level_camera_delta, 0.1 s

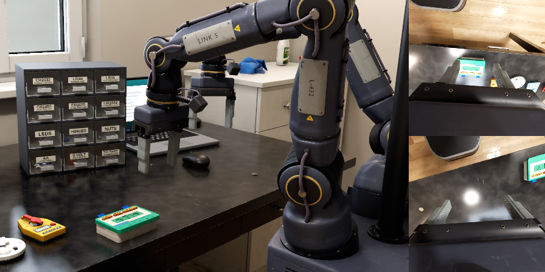R 29 307 1337, 0 99 -13, -78 -8 -62, 110. L -82 322 1032, -6 100 6, -67 0 -74, 68. Camera 516, 1 25 97, 100 -4 0

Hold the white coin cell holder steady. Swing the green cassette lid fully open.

R487516483487515499500 L494533512508499509476
